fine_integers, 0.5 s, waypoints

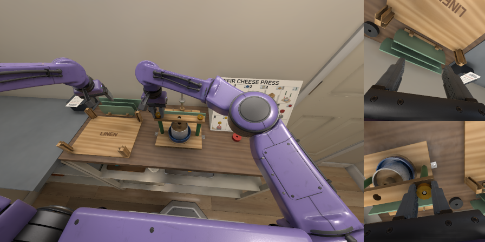R 505 149 175, 1 0 -100, 3 100 0, 28. L 552 433 209, 40 14 -91, -35 94 0, 74. Base. Camera 125 7 604, 63 5 -78, 8 -100 0
50547,14914,17544,394,31350,18,2846,55236,43290,20948,-4798,26675,998,7369,0,0,0

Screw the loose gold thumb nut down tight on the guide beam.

50667,14838,17627,-153,31381,36,1813,55298,43208,20969,-4795,26676,1014,7369,29,0,7
